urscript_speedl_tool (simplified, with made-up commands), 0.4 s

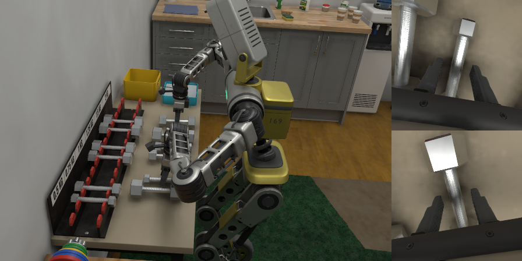R -37 913 1601, -7 100 0, 0 0 100, 46. L -71 915 1170, -24 97 0, 2 0 100, 46. Base. Camera 942, 3 52 86, 100 -5 0

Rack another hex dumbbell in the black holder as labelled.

right: speedl(in_tool([-0.002, 0.000, 0.022, 0.00, 0.00, 0.02]), a=5)
right: rq_move(149)
left: speedl(in_tool([-0.006, 0.000, 0.019, 0.00, 0.00, 0.00]), a=5)
left: rq_move(149)
set_base([0.000, 0.000, 0.000])
